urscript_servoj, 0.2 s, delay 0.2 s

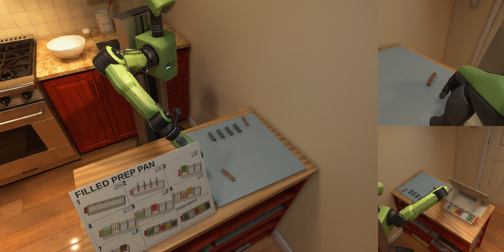R joints -37 130 100 5 154, 569 -345 87, 10 38 -92, 98 -19 2, 24, tips 15 20 124, 15 74 125, 6 43 74, -10 40 66. Torso joints 562. Base. Camera 925 -828 830, -45 56 -69, 79 62 -1
servoj([-0.6541, 2.2754, 1.7458, 0.0803, 2.6933])
rq_move(192)
set_thumb([0.015, 0.020, 0.124])
set_index([0.015, 0.074, 0.125])
set_middle([0.006, 0.043, 0.074])
set_ring([-0.010, 0.040, 0.066])
set_torso([0.562])
set_base([0.000, 0.000, 0.0000])

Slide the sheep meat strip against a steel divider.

servoj([-0.6522, 2.2686, 1.7449, 0.0833, 2.6873])
set_thumb([0.015, 0.019, 0.124])
set_middle([0.006, 0.044, 0.074])
set_ring([-0.010, 0.040, 0.065])
set_base([0.000, 0.000, -0.0226])
